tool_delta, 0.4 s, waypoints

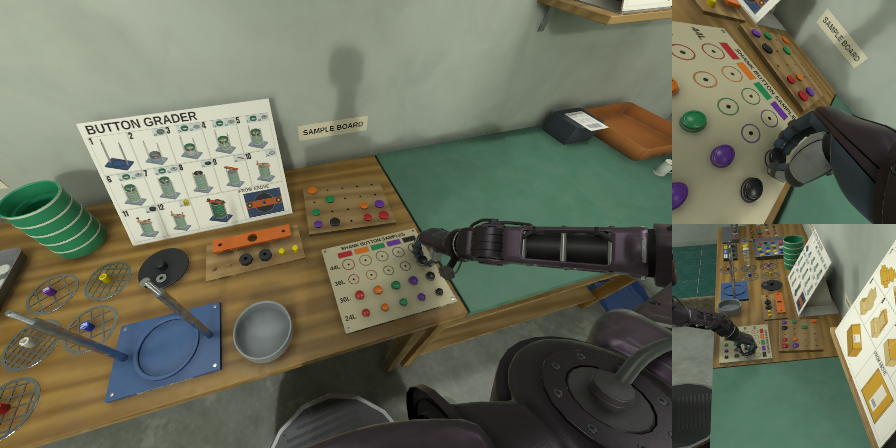R 210 556 343, 0 100 0, -47 0 88, 17, tips 13 25 105, 20 54 105, 5 55 105, -8 36 48, -18 35 43. Base. Head -20 51. Camera 583, 0 78 63, 100 0 0

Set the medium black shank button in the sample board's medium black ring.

R500500503500500500485t500505499i500497499m500497499r500499501l500499501 E501500
